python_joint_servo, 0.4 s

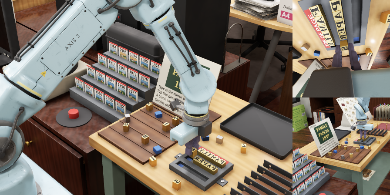R joints 7 47 -14 107 13 33 46, 538 -145 48, 1 0 -100, -100 0 -1, 16. Torso joints 503. Base. Camera -194 -706 769, 60 61 -53, 71 -70 -1
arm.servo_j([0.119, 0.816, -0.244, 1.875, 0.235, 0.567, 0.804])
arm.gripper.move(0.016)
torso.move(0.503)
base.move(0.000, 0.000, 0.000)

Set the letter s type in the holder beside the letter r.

arm.servo_j([0.132, 0.853, -0.227, 1.869, 0.256, 0.529, 0.802])
arm.gripper.move(0.010)
